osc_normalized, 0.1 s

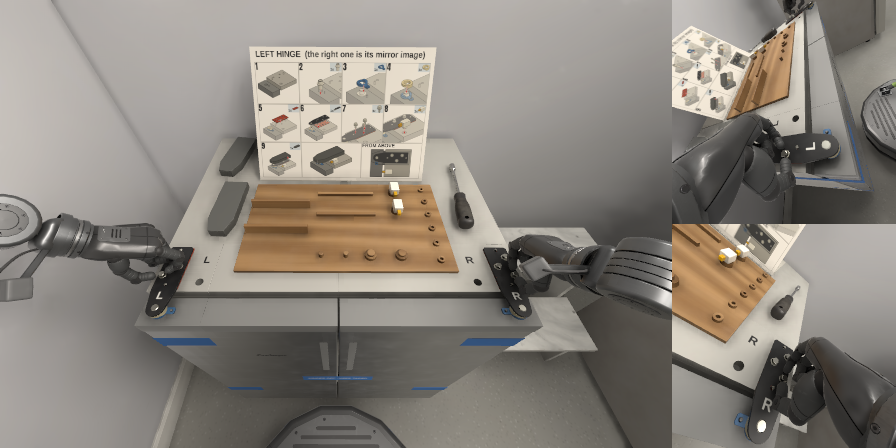R 390 -341 8, 3 -1 -100, 100 -7 3, 6, tips 17 32 106, 18 63 108, 7 43 72, -10 40 63, -22 40 56. L 392 334 8, 1 -3 -100, -44 90 -3, 7, tips 17 -32 106, 18 -63 108, 7 -44 67, -10 -42 58, -22 -41 53. Base. Head 0 43. Camera 126 0 467, 65 0 -76, 0 -100 0

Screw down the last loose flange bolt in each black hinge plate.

[0.004, 0.004, 0.001, 0.001, 0.013, 0.219, 0.87, 0.000, 0.000, 0.000, 0.000, 0.000, 0.000, 0.000, 0.000, 0.000, 0.000, 0.000, 0.000, 0.000, 0.000, 0.000, -0.004, 0.007, 0.000, -0.011, -0.003, 0.223, 0.85, 0.000, 0.000, 0.000, 0.000, 0.000, 0.000, -0.006, 0.002, 0.015, 0.000, 0.010, 0.028, 0.000, -0.003, -0.008, 0.000, 0.000, 0.000, 0.000, 0.000]
